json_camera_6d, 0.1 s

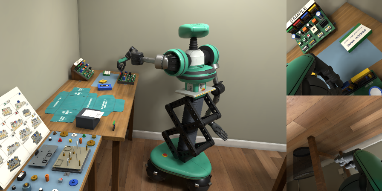R 710 363 2006, 39 41 -83, 55 62 56, 96, tips 15 -12 123, 21 106 124, 4 106 125, -13 107 122, -28 104 102. L -204 -243 2119, -7 91 41, 100 8 -2, 0, tips 15 -39 125, 24 -51 125, 7 -53 126, -10 -40 66, -21 -40 59. Base. Camera 1546, 7 -91 -41
{"right": {"position": [0.710, 0.363, 2.006], "rotation": [-0.741, 0.672, -0.014, 0.549, 0.617, 0.564], "gripper": 0.096, "thumb": [0.015, -0.012, 0.123], "index": [0.021, 0.106, 0.124], "middle": [0.004, 0.106, 0.125], "ring": [-0.013, 0.107, 0.122], "little": [-0.028, 0.104, 0.102]}, "left": {"position": [-0.204, -0.243, 2.119], "rotation": [0.056, -0.404, 0.913, 0.996, 0.083, -0.024], "gripper": 0.000, "thumb": [0.015, -0.039, 0.125], "index": [0.024, -0.051, 0.125], "middle": [0.007, -0.053, 0.126], "ring": [-0.010, -0.040, 0.066], "little": [-0.021, -0.040, 0.059]}, "base": [0.000, 0.000, 0.000]}

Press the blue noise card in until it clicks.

{"right": {"position": [0.710, 0.363, 2.006], "rotation": [-0.741, 0.672, -0.014, 0.549, 0.617, 0.564], "gripper": 0.096, "thumb": [0.015, -0.012, 0.123], "index": [0.021, 0.106, 0.124], "middle": [0.004, 0.106, 0.125], "ring": [-0.013, 0.107, 0.122], "little": [-0.028, 0.104, 0.102]}, "left": {"position": [-0.203, -0.240, 2.119], "rotation": [0.056, -0.404, 0.913, 0.996, 0.083, -0.024], "gripper": 0.000, "thumb": [0.015, -0.045, 0.123], "index": [0.023, -0.049, 0.125], "middle": [0.006, -0.050, 0.124], "ring": [-0.010, -0.040, 0.065], "little": [-0.021, -0.040, 0.059]}, "base": [0.000, 0.000, 0.000]}
